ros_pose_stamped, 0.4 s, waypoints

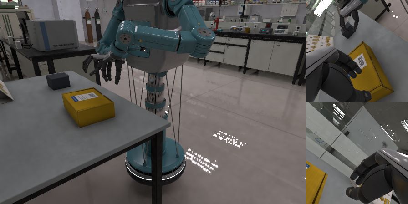R 411 -76 957, 64 -8 -77, 75 -18 64, 16, tips 15 31 124, 22 62 125, 4 62 126. L 431 217 988, 9 -1 -100, -10 100 -2, 42, tips 15 -19 125, 21 -75 126, 4 -75 126. Base. Camera 834 958 1247, -59 -70 -41, -76 65 -1
right_pose: {position: {x: 0.4107, y: -0.0758, z: 0.9573}, orientation: {x: 0.729, y: 0.592, z: 0.237, w: 0.247}}
right_gripper: {position: 0.0162}
right_thumb: {thumb_x: 0.0149, thumb_y: 0.0311, thumb_z: 0.1243}
right_index: {index_x: 0.0215, index_y: 0.0622, index_z: 0.1250}
right_middle: {middle_x: 0.0037, middle_y: 0.0625, middle_z: 0.1256}
left_pose: {position: {x: 0.4312, y: 0.2169, z: 0.9878}, orientation: {x: -0.048, y: 0.998, z: -0.009, w: 0.046}}
left_gripper: {position: 0.0416}
left_thumb: {thumb_x: 0.0150, thumb_y: -0.0186, thumb_z: 0.1248}
left_index: {index_x: 0.0214, index_y: -0.0750, index_z: 0.1256}
left_middle: {middle_x: 0.0043, middle_y: -0.0754, middle_z: 0.1256}
base: {forward: 0.0000, left: 0.0000, turn_left: 0.000}

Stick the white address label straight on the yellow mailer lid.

right_pose: {position: {x: 0.4109, y: -0.0761, z: 0.9572}, orientation: {x: 0.730, y: 0.592, z: 0.237, w: 0.247}}
right_gripper: {position: 0.0161}
right_thumb: {thumb_x: 0.0148, thumb_y: 0.0314, thumb_z: 0.1242}
right_index: {index_x: 0.0224, index_y: 0.0622, index_z: 0.1250}
right_middle: {middle_x: 0.0037, middle_y: 0.0624, middle_z: 0.1256}
left_pose: {position: {x: 0.4306, y: 0.2193, z: 0.9875}, orientation: {x: -0.048, y: 0.998, z: -0.008, w: 0.043}}
left_gripper: {position: 0.0421}
left_thumb: {thumb_x: 0.0151, thumb_y: -0.0182, thumb_z: 0.1248}
left_index: {index_x: 0.0221, index_y: -0.0759, index_z: 0.1263}
left_middle: {middle_x: 0.0040, middle_y: -0.0747, middle_z: 0.1255}
